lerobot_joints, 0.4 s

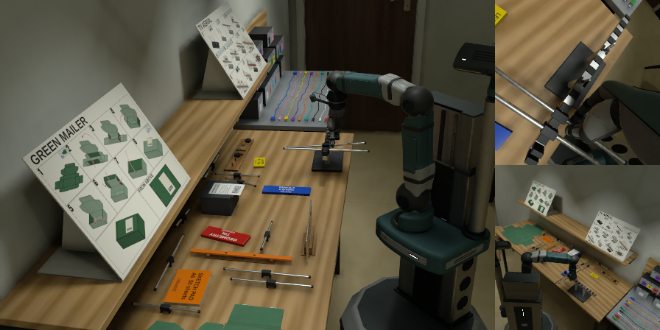R joints 85 -4 102 85 53, 125 -346 137, 45 43 -78, -60 -50 -62, 0, tips 15 37 125, 16 55 125, 7 45 63. Torso joints 319. Base. Camera 1348 1115 1025, -45 -77 -45, -85 53 -7
{"j1.pos": 85.3, "j2.pos": -4.2, "j3.pos": 102.1, "j4.pos": 84.7, "j5.pos": 53.5, "grip.pos": 0, "thumb_x.pos": 15.2, "thumb_y.pos": 36.8, "thumb_z.pos": 124.5, "index_x.pos": 16.2, "index_y.pos": 54.8, "index_z.pos": 125.4, "middle_x.pos": 6.6, "middle_y.pos": 45.2, "middle_z.pos": 62.7, "t1.pos": 318.7, "forward.pos": 0.0, "left.pos": 0.0, "turn_left.pos": 0.0}

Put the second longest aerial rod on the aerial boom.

{"j1.pos": 85.0, "j2.pos": -4.2, "j3.pos": 102.3, "j4.pos": 84.5, "j5.pos": 53.2, "grip.pos": 0, "thumb_x.pos": 16.2, "thumb_y.pos": 45.2, "thumb_z.pos": 122.1, "index_x.pos": 17.0, "index_y.pos": 46.5, "index_z.pos": 122.7, "middle_x.pos": 6.6, "middle_y.pos": 45.2, "middle_z.pos": 62.4, "t1.pos": 318.7, "forward.pos": 0.0, "left.pos": 0.0, "turn_left.pos": 0.0}
